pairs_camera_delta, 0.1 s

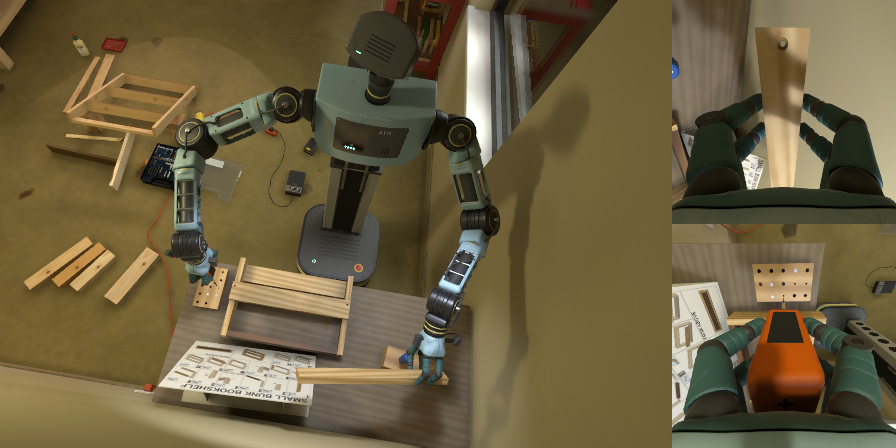R -401 142 1201, -9 40 91, 15 -90 41, 34, tips 19 -24 130, 19 26 131, -19 24 130, -19 -23 130. L 230 413 1057, -21 95 24, 25 29 -92, 30, tips 19 22 130, 19 -25 130, -19 -25 131, -19 22 130. Base. Camera 1441, 8 -40 -91

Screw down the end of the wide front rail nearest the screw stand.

R: position x=+1 y=-7 z=-16 rotation rx=+0.1 ry=+0.1 rz=+0.0 grip=-15 thumb thumb_x=-1 thumb_y=+39 thumb_z=-21 index index_x=+1 index_y=-55 index_z=-51 middle middle_x=+1 middle_y=-54 middle_z=-48 ring ring_x=+1 ring_y=+52 ring_z=-42 | L: position x=+0 y=+0 z=+0 rotation rx=+0.0 ry=-0.3 rz=+0.2 grip=-14 thumb thumb_x=+0 thumb_y=-39 thumb_z=-22 index index_x=+0 index_y=+56 index_z=-52 middle middle_x=+0 middle_y=+55 middle_z=-53 ring ring_x=+0 ring_y=-52 ring_z=-47 | base forward=+0 left=+0 turn_left=+0.0
